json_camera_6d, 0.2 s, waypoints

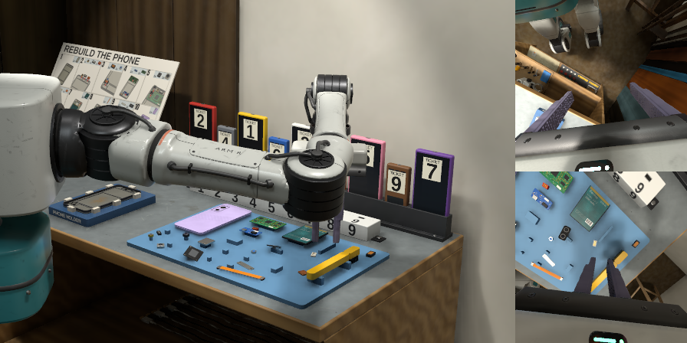R 122 112 1526, -1 95 31, 99 5 -10, 25. L -626 -28 1557, -1 95 31, -100 0 -3, 128. Camera 639, 1 -95 -31
{"right": {"position": [0.122, 0.112, 1.526], "rotation": [0.112, -0.310, 0.944, 0.994, 0.047, -0.103], "gripper": 0.025}, "left": {"position": [-0.626, -0.028, 1.557], "rotation": [0.027, 0.306, -0.952, -1.000, -0.003, -0.029], "gripper": 0.128}}

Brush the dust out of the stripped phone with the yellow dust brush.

{"right": {"position": [0.137, 0.116, 1.516], "rotation": [0.402, -0.281, 0.871, 0.916, 0.135, -0.378], "gripper": 0.025}, "left": {"position": [-0.626, -0.028, 1.557], "rotation": [0.027, 0.307, -0.951, -1.000, -0.002, -0.029], "gripper": 0.128}}
